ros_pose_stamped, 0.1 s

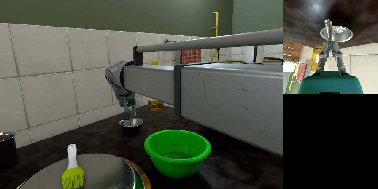R 432 -859 853, -12 -51 -85, 99 -1 -14, 5. Camera 393 -199 1076, 0 -98 -22, -100 2 -5
pose: {position: {x: 0.4324, y: -0.8595, z: 0.8530}, orientation: {x: 0.669, y: 0.690, z: -0.237, w: 0.140}}
gripper: {position: 0.0051}

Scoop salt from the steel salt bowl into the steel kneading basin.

pose: {position: {x: 0.4324, y: -0.8594, z: 0.8818}, orientation: {x: 0.669, y: 0.690, z: -0.239, w: 0.140}}
gripper: {position: 0.0001}
